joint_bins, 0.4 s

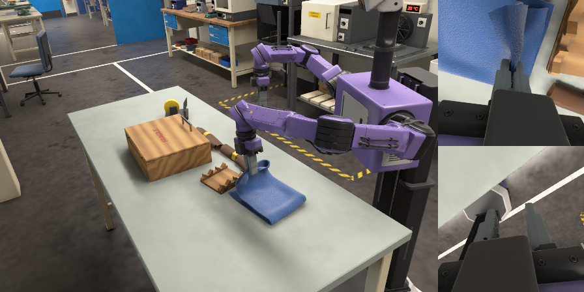R joints 150 79 51 122 -24 -129 89, 386 -334 1051, 0 0 -100, -2 -100 0, 40. L joints 110 18 72 82 -33 -112 126, 514 67 965, -8 15 -98, 49 -85 -17, 7. Torso joints 704. Base. Camera 698 1088 1644, -6 -87 -48, -99 11 -8

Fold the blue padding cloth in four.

125 123 129 127 124 135 123 109 130 133 126 133 128 130 130 14 128 128 128 127
